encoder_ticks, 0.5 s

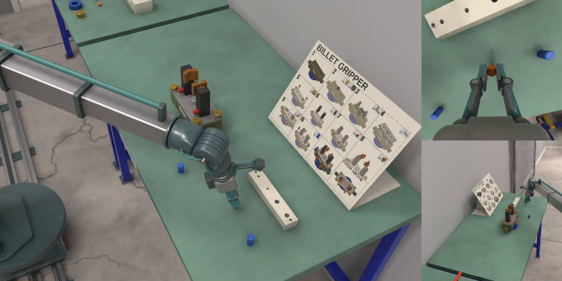R joints 53 87 219 219 10 -74 -36, 654 -728 57, 27 -6 -96, -32 -95 -2, 16. Torso joints 678. Base. Camera 273 -1321 1027, 32 61 -73, 89 -46 0
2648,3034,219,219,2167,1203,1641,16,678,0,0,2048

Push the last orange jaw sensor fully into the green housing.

2640,3044,159,159,2312,1278,2042,9,678,0,0,2048
